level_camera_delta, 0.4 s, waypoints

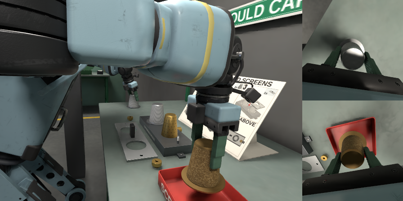R 126 195 346, 0 100 0, 32 0 -95, 60. L -104 258 1164, 27 94 22, 63 0 -78, 61. Base. Camera 318, 1 23 97, 100 -4 0

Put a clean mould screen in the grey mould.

R500537500500500500494 L500446499500500500492 B500500500
